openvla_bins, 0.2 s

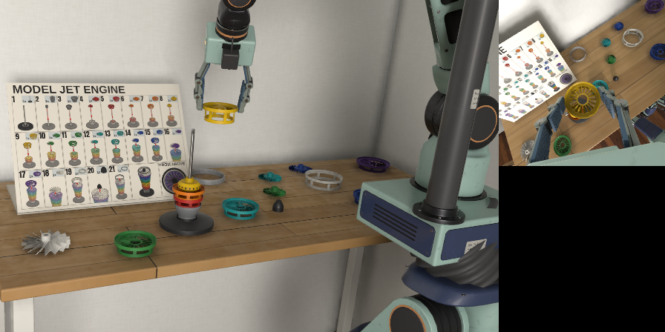R -62 -140 1290, -15 67 73, 99 5 15, 77. Base. Camera 1300, 10 -95 -30

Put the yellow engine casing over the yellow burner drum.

106 116 110 130 108 123 124 128 128 128
